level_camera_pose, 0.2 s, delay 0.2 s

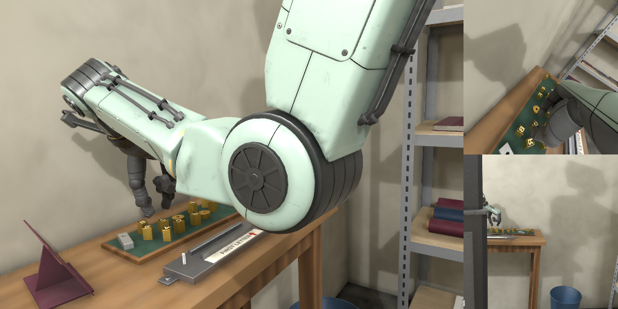R -156 218 662, -6 99 8, 60 -3 80, 11, tips 19 35 148, 21 78 150, 8 52 90, -14 49 80. Base. Camera 285, -1 19 98, 100 6 0
R461554415494599508560497580011t500500500i500500500m500500500r500500500 B500500500

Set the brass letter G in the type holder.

R461555414497599512586497551012t500499500i500499500
